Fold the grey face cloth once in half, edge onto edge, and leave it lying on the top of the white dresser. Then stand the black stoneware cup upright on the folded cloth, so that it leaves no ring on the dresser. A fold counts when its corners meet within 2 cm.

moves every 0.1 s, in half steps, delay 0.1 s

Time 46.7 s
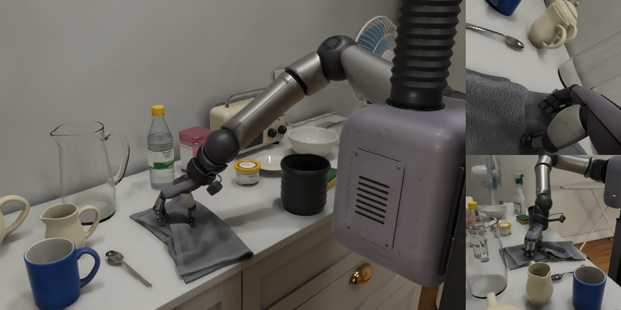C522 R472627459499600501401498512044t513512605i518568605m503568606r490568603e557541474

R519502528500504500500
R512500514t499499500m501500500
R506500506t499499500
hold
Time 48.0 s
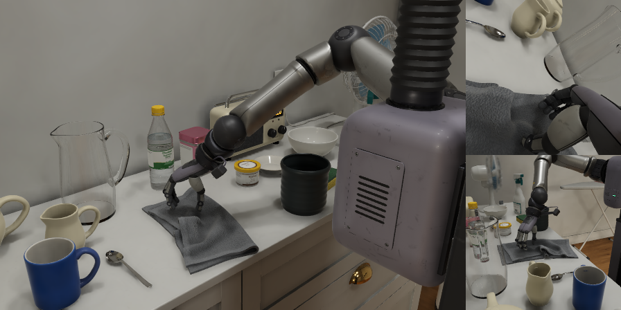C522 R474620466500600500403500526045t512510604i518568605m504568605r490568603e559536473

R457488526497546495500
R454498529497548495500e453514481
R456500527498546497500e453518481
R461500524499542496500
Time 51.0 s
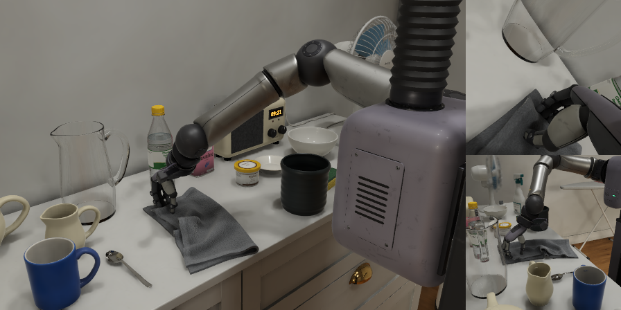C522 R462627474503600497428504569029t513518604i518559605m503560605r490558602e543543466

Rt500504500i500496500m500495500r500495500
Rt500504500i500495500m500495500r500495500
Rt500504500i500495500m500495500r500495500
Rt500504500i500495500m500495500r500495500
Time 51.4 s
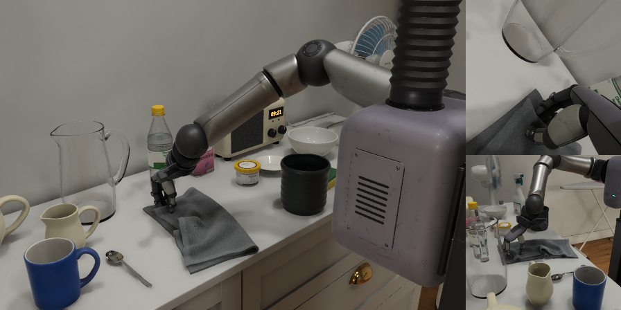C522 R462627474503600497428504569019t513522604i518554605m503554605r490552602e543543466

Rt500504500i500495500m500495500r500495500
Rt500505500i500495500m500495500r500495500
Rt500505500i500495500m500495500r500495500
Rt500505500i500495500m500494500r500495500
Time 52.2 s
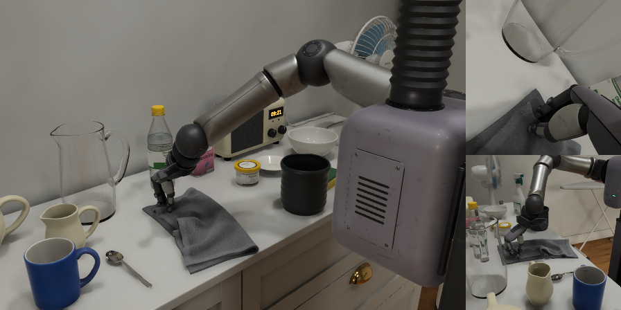C522 R462626474503600497428504569004t513528606i518544606m503543607r490540603e543543466

Rt503528489i498484493m501490495
Rt505540478i497476488m502487492
Rt506543475i497474486m502485492
hold
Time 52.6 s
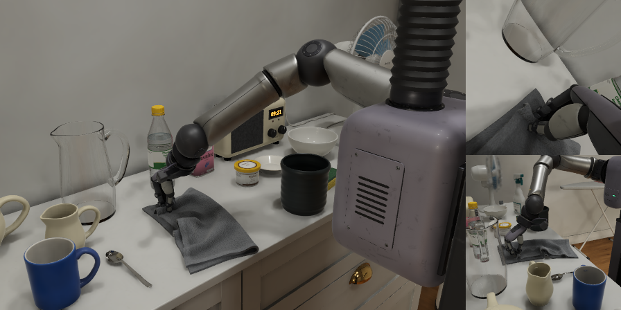C522 R462626474503600497428504569000t513530606i518544606m502541606r490539602e543543466

hold
R502492499501500502500
R502482499503500505500
R503468501508500509500e516482506
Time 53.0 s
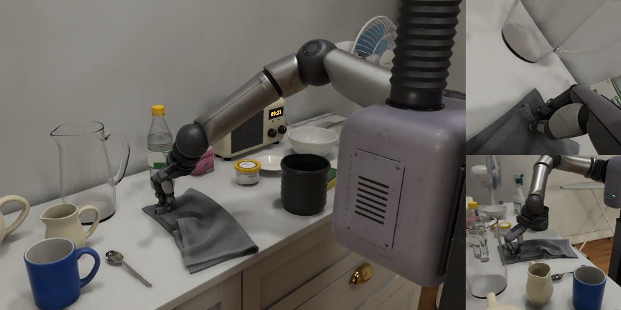C522 R462626474502600498428503570000t514530606i518544606m503542607r490539602e543542466

R502458503513500513500
R498452511517502518500
R494456516518502519500
R492464517517502518500
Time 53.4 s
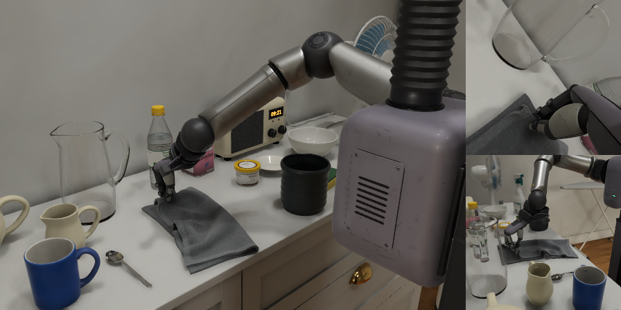C522 R462619476494600506429491570000t514530606i518544606m503542607r490539602e546538467

R492474513513502513500
R493484507
R497492502
hold
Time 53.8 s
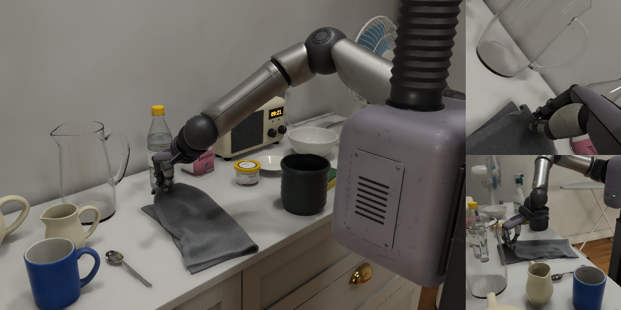C522 R461615478488599512430483570000t514530606i518544606m503542607r490539602e547537467

hold
hold
R497508499500502500500
R493518500497504499500
R487534502496508498500
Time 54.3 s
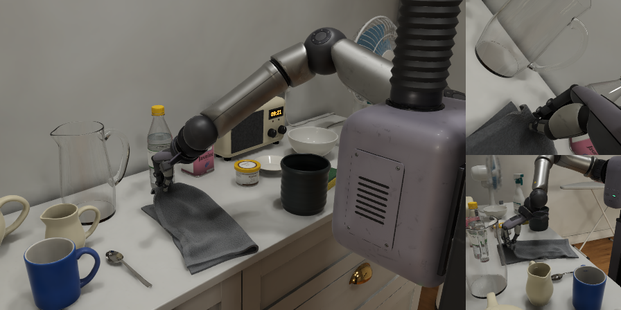C522 R460617478488599512431483570000t514530606i518544606m503542607r490539602e546538467

R484542501495510496500
R487546499494510494500
R493542497495510496500
R498532497495506496500
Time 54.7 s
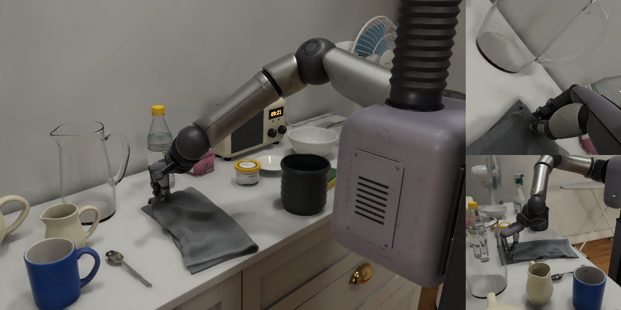C522 R458624479492599509435487575000t513530606i518544606m503542607r490539602e541543465

R501522497498504497500
R501512497499502498500
hold
hold
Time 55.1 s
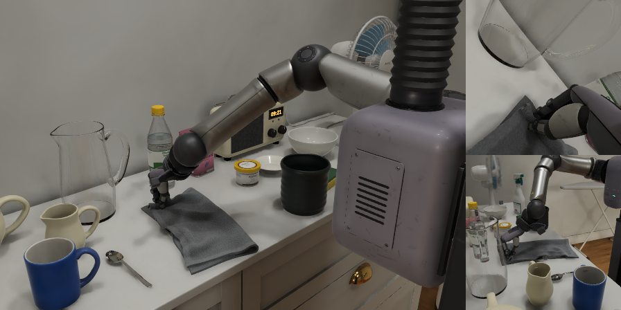C522 R458627479493599508436489576000t513530606i518544606m503542607r490539602e540545465

hold
R499496496
R500488493500496500500
R505484487500494500500
R510484479500494500500
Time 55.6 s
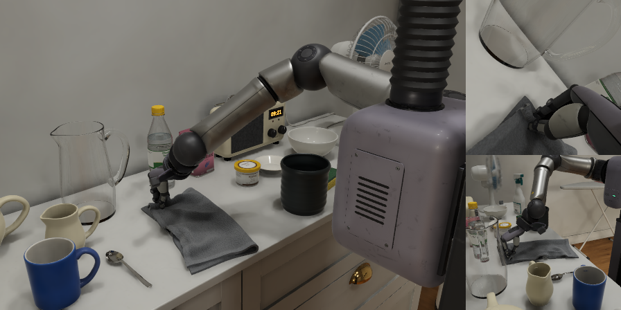C522 R458626478493599508435489575000t513530606i518544606m503542607r490539602e541544465

R511494481
R507508486
R504516492e501514504
R501518494
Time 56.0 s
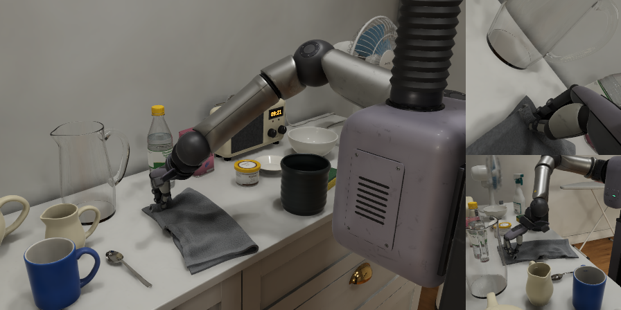C522 R460626475493599508434489574000t513530606i518544606m503542607r490539602e541544465

R501510497
hold
hold
R499506503499502498500
R498506508499504498500
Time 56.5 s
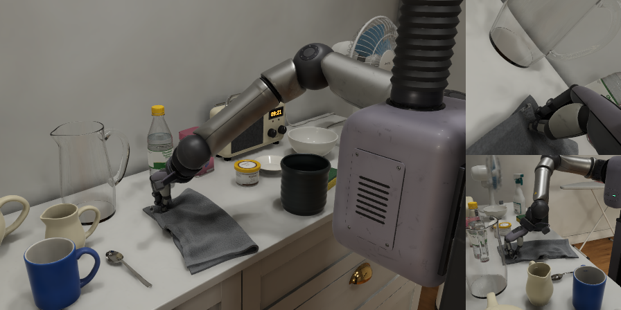C522 R460627475493599508434489574000t513530606i518544606m503542607r490539602e541545465

R495506518499510498500
R492506527500512500500
R491506533500516500500
R492506534500516500500
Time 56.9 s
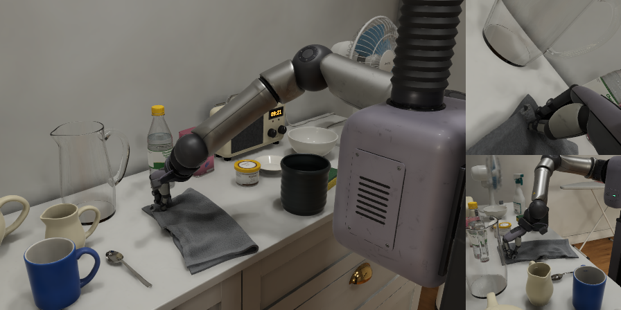C522 R459627478493599508438490578000t513530606i518544606m503542607r490539602e540546465

R493506529501514497500
R494506523501510497500
hold
R498506508500504500500
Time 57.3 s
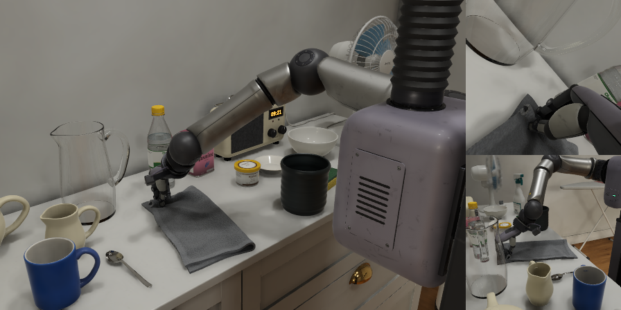C522 R458627483495600508443490582000t513530606i518544606m503542607r490539602e539547464

hold
hold
hold
R500500500503500501500
R502492499504500502500
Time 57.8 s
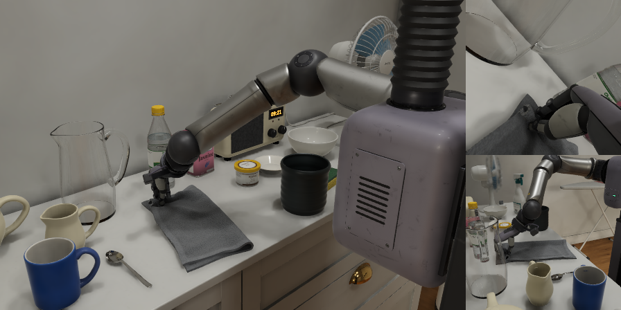C522 R458627483494600508444490583000t513530606i518544606m503542607r490539602e539547464

R502486499507500503500
R502482499508500504500
hold
R501490497
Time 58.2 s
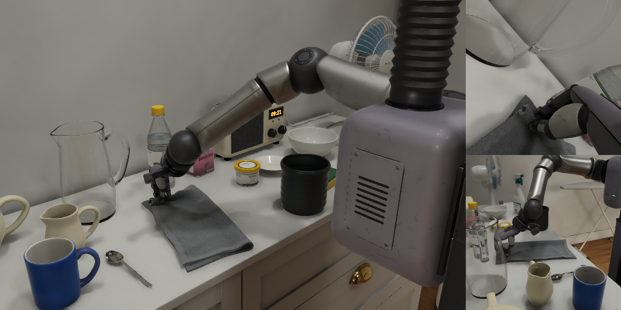C522 R458625483493599511445487582000t513530606i518544606m503542607r490539602e539545464

hold
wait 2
Rt504537479i497478488m501488492r499502500
Rt502518492i499494497m500502497r499512501
Rt500493499i500513500m500516499r499521501
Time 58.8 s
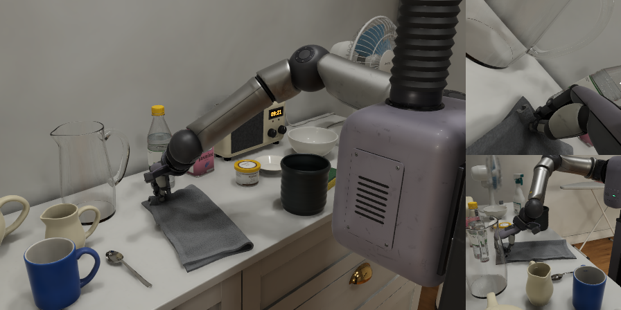C522 R458624483492599512445486582001t513531605i518545606m503544606r489541603e539545464

Rt499483499i499518499m500518499r500520500
Rt500479499i499519499m501516499r501513499
Rt500484500i499514499m500511500r501509499
Rt500494500i500505500
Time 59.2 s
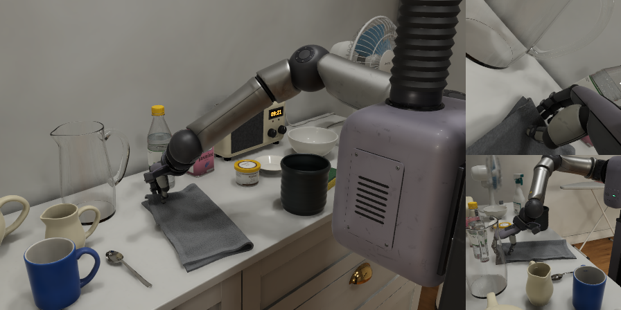C522 R458624483492599512445486582034t513516604i518563606m503561605r489561603e539545464

Rt500500501m500502500
Rt500502500
Ri500499500
R502494499
R503486498
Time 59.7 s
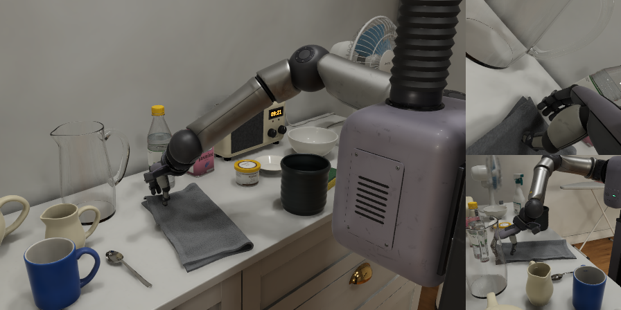C522 R458624483492599512445486582038t513514604i518565606m504564605r490565602e539545464

R505474497501500502500
R508462494
R519450492
R535442491496496498500e541458518
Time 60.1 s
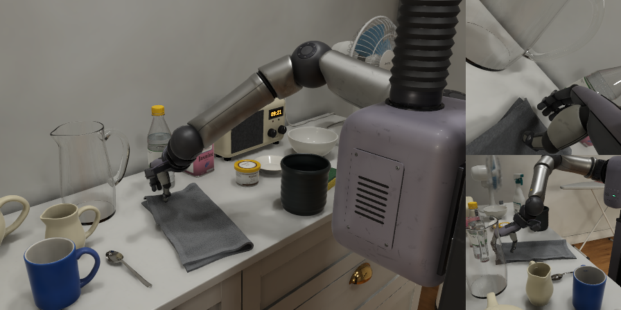C522 R459620483492599512445485582038t513514604i518565606m504564605r490565602e541541464

R552440491491494494500
R566444494488492489500
R568452493485492488500
R560462493486494490500
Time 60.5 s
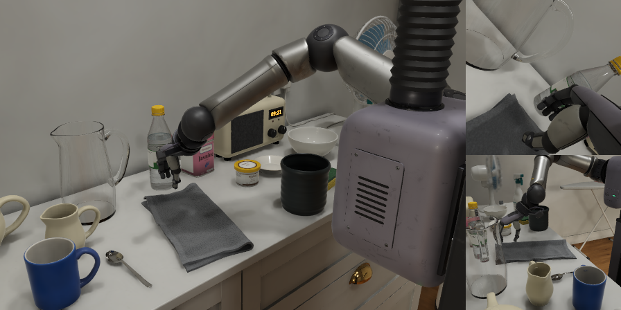C522 R467611482495600507442491581038t513514604i518565606m504564605r490565602e552533468

R549470494489494491500
R535478495493496493500
R521486495494498494500
R511492498
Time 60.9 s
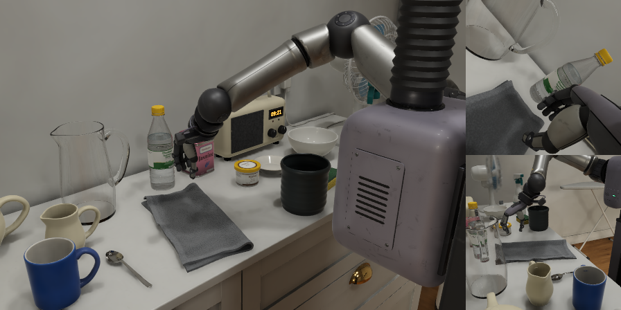C522 R475606481499600501439499579038t513514604i518565606m504564605r490565602e558529470

hold
hold
hold
R509494499t500494500i500506500m500506500r500506500
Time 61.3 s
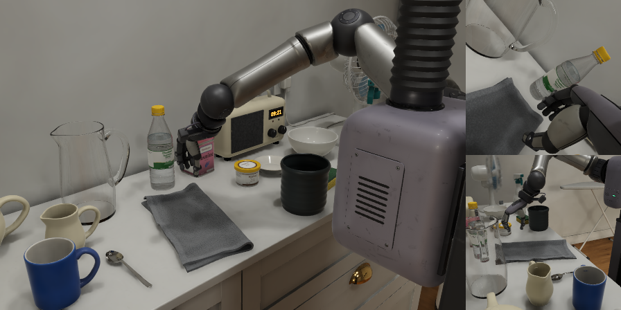C522 R476606481500600500439500579038t513514604i518565606m504564605r490565602e559529470

R520490501499498498500
R538482506496498498500
R557474510494496494500
R579466514493496493500e583486516
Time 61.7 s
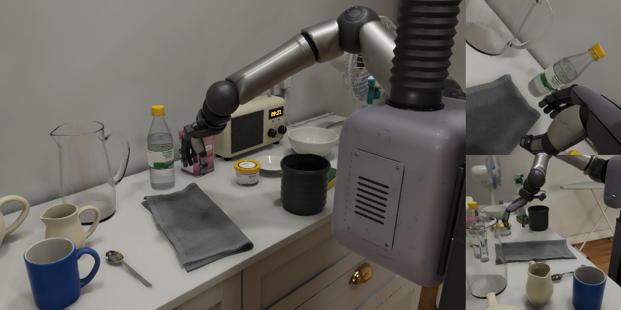C522 R482603482502600498438503578049t513509604i518571606m504570605r490571602e564527471

R597460519489496491500e602488515
R611460521488496489500e615494514
R617464523488496489500
R621472522488496489500
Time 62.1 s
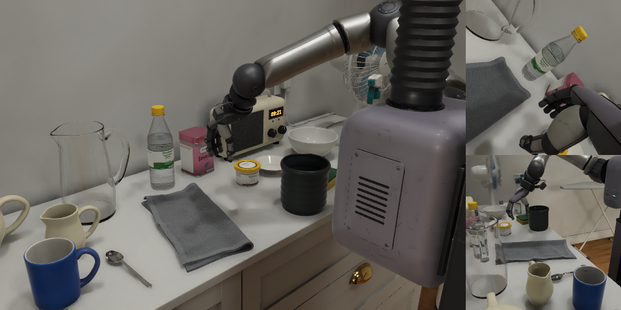C522 R499597485507599492437511577050t513508604i518571606m504570605r490571602e583526473

R621480522488496489500
R621488522488496489500
R617494520489494491500e614544490
R603500517489496491500e599548489
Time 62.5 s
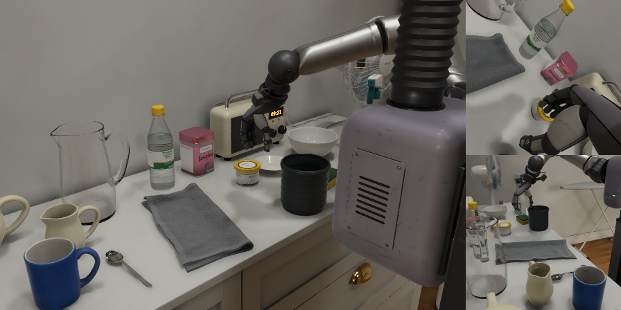C522 R520595489513598485436519574050t513508604i518571606m504570605r490571602e603530472

R588504515492496491500e581550488
R566504511e557538488
R545504506497498495500e539528490
R524500503
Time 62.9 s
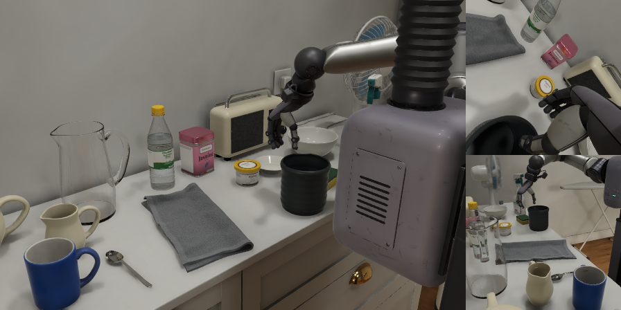C522 R533595491517597482435525572050t513508604i518571606m504570605r490571602e615537470

R510500500
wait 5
R497498499
hold
hold
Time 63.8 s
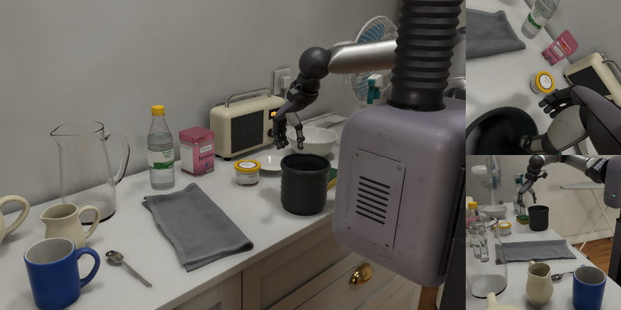C522 R534595492517597481435525572050t513508604i518571606m504570605r490571602e616537470

hold
R500508500t500505500i500496500m500496500r500496500
R500518500t500506500m500495500r500495500
R500536500i500496500m500495500r500495500
R498548501499502498500t500504500i500495500m500495500r500495500
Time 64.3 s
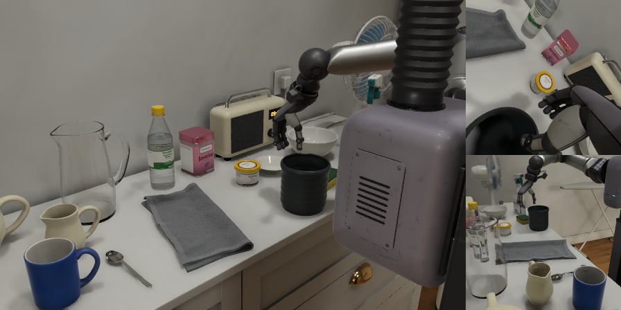C522 R534597492517597481435525572042t513512604i518568606m504567605r490567602e616538470

R498552501t500504500i500495500m500495500r500495500
R500548500t500504500i500495500m500495500r500495500
R499538498i500494500m500495500r500494500
R501528497t500504500i500494500m500495500r500494500
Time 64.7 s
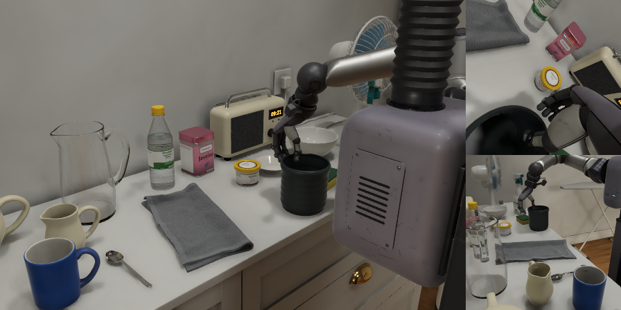C522 R534605492518596481436526572032t513517604i518562606m504561605r490561602e614539472

Ri500494500m500495500r500494500
R499506498t500504500i500494500m500495500r500494500
Rt500504500i500494500m500495500r500494500
Rt500504500i500494500m500495500r500494500
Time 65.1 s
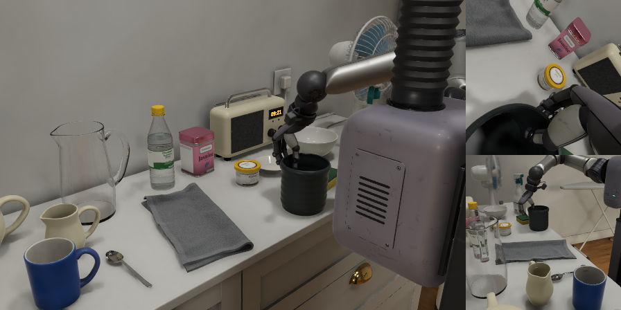C522 R534608492518596480436526572022t513520604i518555606m504555605r490554602e613539472

Rt499504500i500494500m500495500r500494500
Rt499504500i500493500m500495500r500494500
Rt500504500i500493499m500495500r500494500
Rt500505500i500496499m500495500r500494500
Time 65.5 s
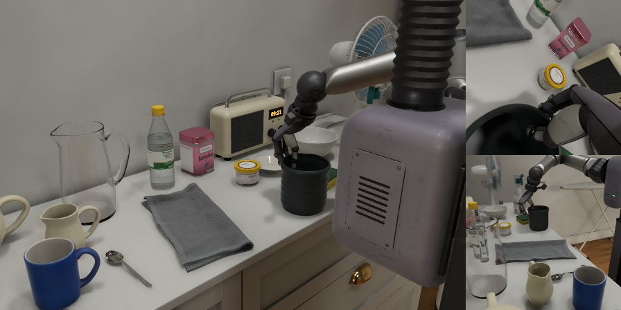C522 R534608492518597481436526572011t512525604i518548606m504549605r490547603e613539472

Rt500505500i500499499m500495500
Rt500505500m500495500
Rt500505500
Rt500505500m500500499
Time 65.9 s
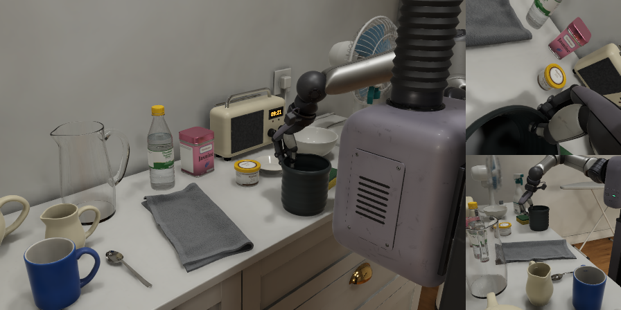C522 R534608492518597481436526572003t513530605i518546605m504544606r490542603e613539472

Rt501507498i500496499m500497498r500497500
Rt502521490i499489495m500493496
Rt505532481i499482491m501488494
Rt503527486i499485493m501490495r501495497
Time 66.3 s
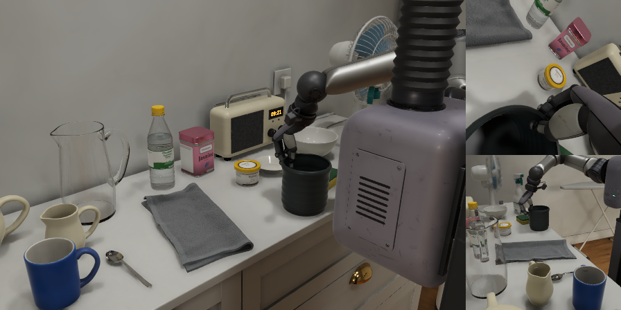C522 R534608492518597481436526572000t513533604i517544604m502543605r489540603e613539472

Rt503524488i499487494r501497498
Rt504527485i501484492r501497498
Rt503524488i503486494m501492496
hold
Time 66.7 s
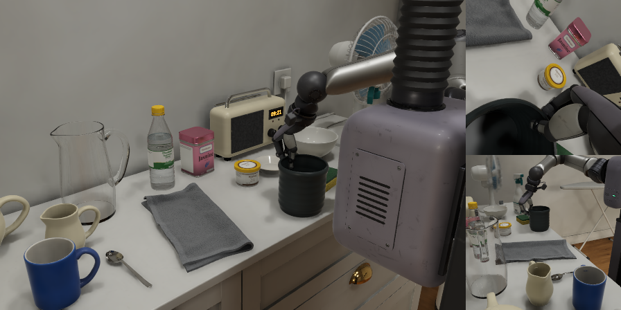C522 R534608492517597481436526572000t513533604i514545604m504543605r490537601e614539472

hold
R499488498
R498476497
R492456496t502525487i502484493m500491495
R483442492t502529484i502482491m500490494r500499499
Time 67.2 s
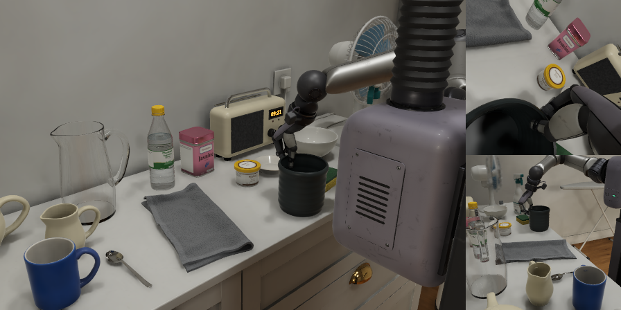C522 R534607492517597481436526572000t513533604i514545605m504543605r490537601e614538471

R457434483t503531481i501480489m501489493e466466504
R430436475t503533480m502489494r500498499
R404454466m503490495
R388474460
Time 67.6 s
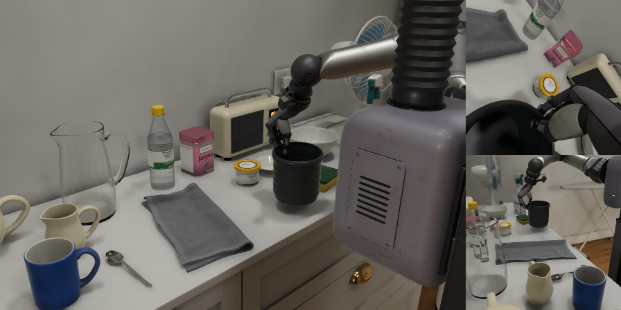C522 R527597490517597481436526572000t514534604i518545605m503543605r490536600e605531472

R380488455
R379496456e377472504
R378498455i498481490m501489494r501500500
R378498455
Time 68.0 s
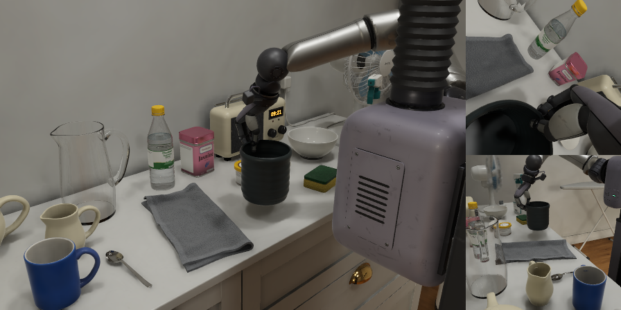C522 R507595483518597481436526572000t514533604i518545605m503543605r490536600e585525473

R378496455
R379496454t501533480m500488493r500498499
R386504456e392514476
R398512460
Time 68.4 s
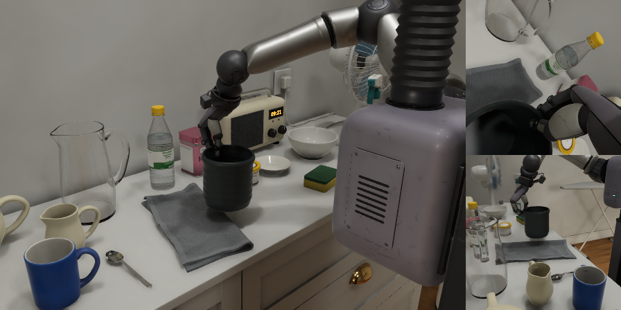C522 R486595477518597481436526572000t514533604i518545605m504543606r491536600e564524470

R421524469
R445534479
R469534487
R486530493
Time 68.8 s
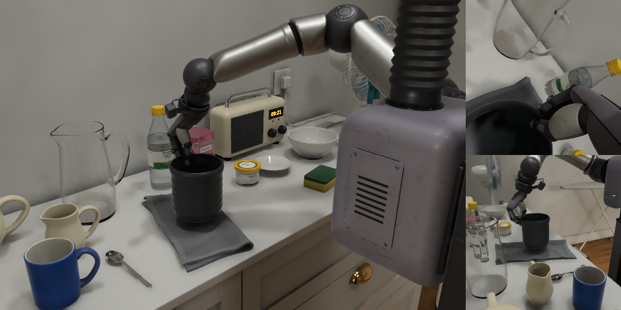C522 R473600472518597481436526572000t514533604i518545605m504543605r490536600e553528467

R497518495498498501500
R501506497
hold
hold
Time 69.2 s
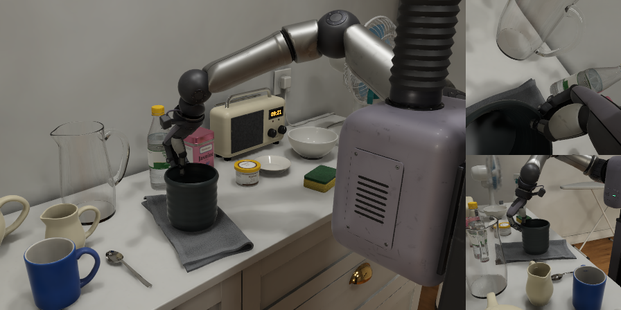C522 R472603472517597481435526572000t514533604i518545605m504543605r490536600e552529467

hold
hold
hold
R502496496
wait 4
R501500497
R501504497
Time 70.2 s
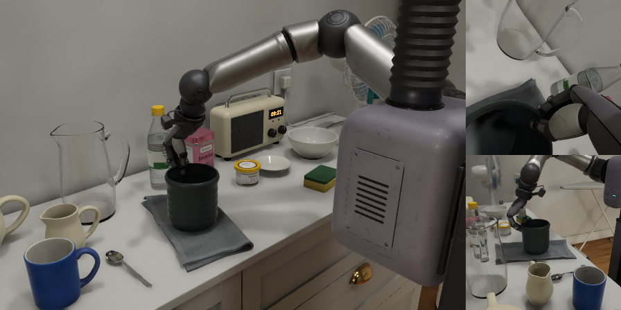C522 R472603472517597481435526572000t514533604i518545605m504543605r490536600e552529467

R501510497
R501510497t500532480r501498499
R502512496
R501496497
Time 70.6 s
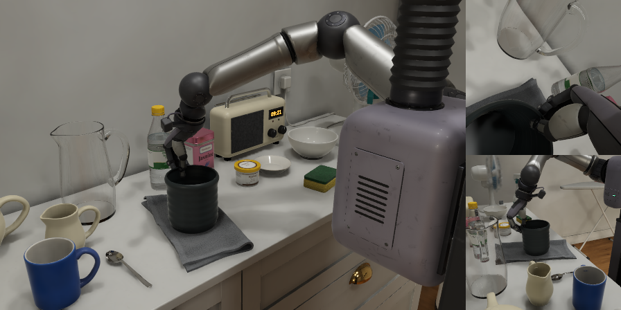C522 R472605472517597481435526572000t514534604i518545605m504543605r491536600e551530467

hold
hold
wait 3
Rt500531482i498482491m500489494
R503498498t499516493i499491496m500495497r500499499
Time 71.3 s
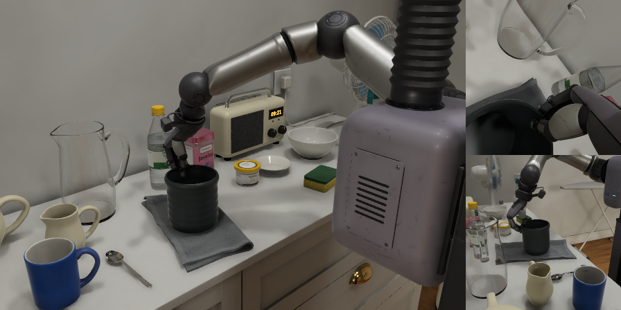C522 R472605472517597481435526572000t514534604i518545605m504543605r491536600e551530467

Rt499500500i501500500m499500500r500501500
Rt500499500i501502500m499501500r500502500
R501498497t500498500i500503500m500503500r500503500
Rt500497499i500504500m500504500r500504500
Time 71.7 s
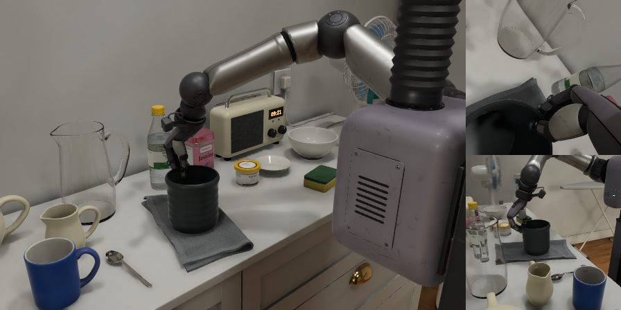C522 R473605472517597480435526572002t514531604i519546605m504544606r491537600e552530467

Rt499492500i500509500m500511500r500516502
Rt499482500i500517501m500517500r500524502
Rt499482500i499518500m500519500r499526502
Rt499487500i499513500m499515500r499517500
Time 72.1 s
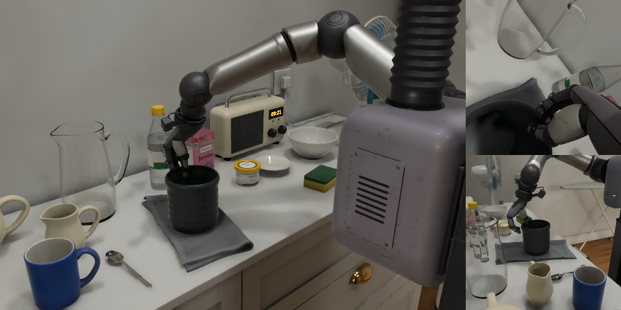C522 R473605472517596480435526571026t513520604i519559606m504557605r491555602e552530467

Rr499509500
hold
Rm500501500
hold
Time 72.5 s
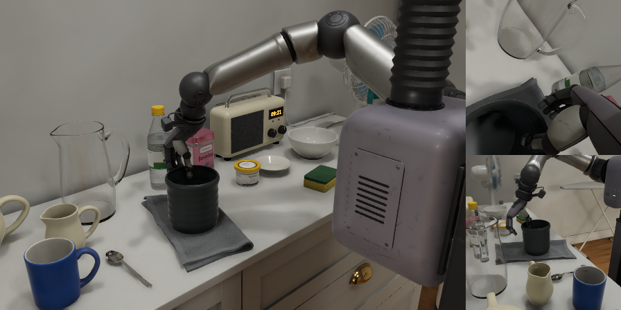C522 R473605472517596480435526571045t513510604i518568605m503568605r490568602e552530467

hold
R501494497501500502500
R501488497
R502474496505500504500
R504458495506500506500
R507440493510500508500
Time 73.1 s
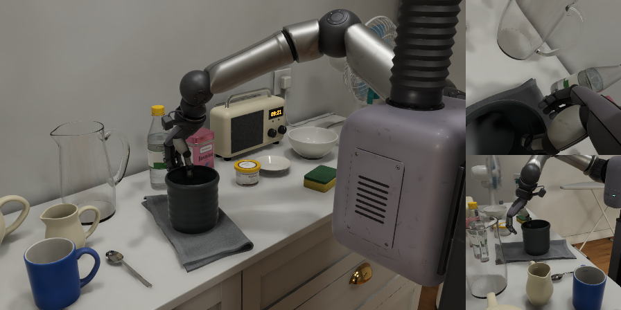C522 R473602471516597482435524572045t513510604i518568605m503568605r490568602e553527466

R513424491512500511500e536456493
R524416489516500513500e549448491
R535412488518500517500e561446490
R538420489518500517500e563448489
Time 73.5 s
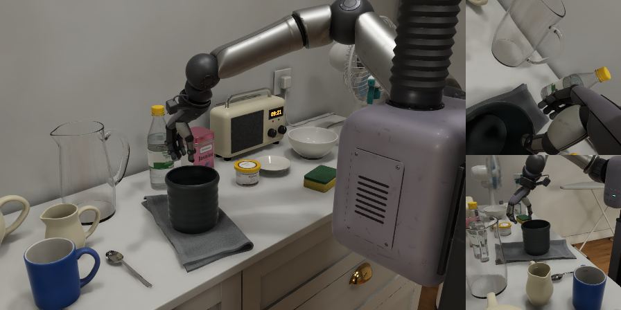C522 R475590471510599489434515573045t513510604i518568605m503568605r490568602e560519465

R535430488516500516500e558458490
R528448491512500511500
R520462494510500508500
R511476495
